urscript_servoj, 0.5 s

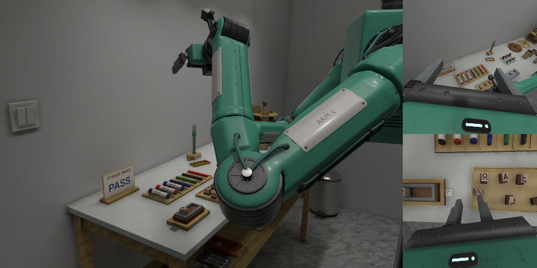R joints 34 27 -64 111 -160 92 70, 523 -88 938, 41 -3 -91, -9 -100 -1, 32. L joints 49 37 -32 131 -124 69 16, 555 81 1336, 62 -68 -39, -76 -65 -6, 110. Torso joints 814. Camera 263 947 1377, 29 -93 -24, -95 -30 1
servoj([0.5957, 0.4708, -1.1135, 1.9375, -2.7946, 1.6089, 1.2220]) # right
rq_move(180) # right
servoj([0.8563, 0.6504, -0.5582, 2.2883, -2.1655, 1.2078, 0.2875]) # left
rq_move(0) # left
set_torso([0.814])

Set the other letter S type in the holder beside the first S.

servoj([0.6226, 0.5208, -1.1696, 1.9328, -2.7749, 1.5987, 1.3634]) # right
